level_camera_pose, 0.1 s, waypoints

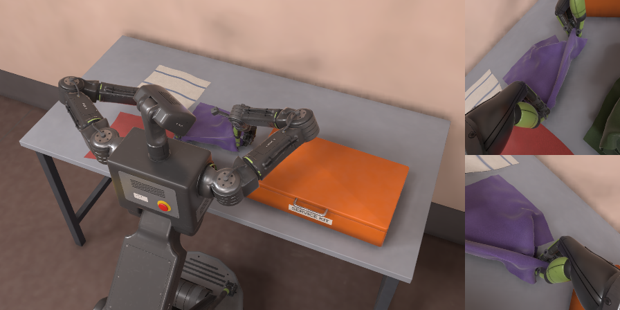R -7 1537 1464, -13 98 -17, 37 20 91, 0, tips 15 37 125, 24 50 126, 3 52 128, -13 47 122, -28 49 110. L -249 1537 1507, -5 97 -23, -75 -19 -63, 0, tips 12 -41 124, 21 -44 124, 4 -54 127, -13 -47 122, -28 -49 109. Base. Camera 1562, -2 74 67, 100 2 0
R498884616487598483537520591000t500500500i500500500m500500500r500500500l500500500 L438884627495597477425481437000t500500500i500500500m500500500r500500500l500500500 B500500500

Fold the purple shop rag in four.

R499879618487598483537520591000t503530486i494484492m502489494r500501500 L439881629t506474488i498510495m501511495
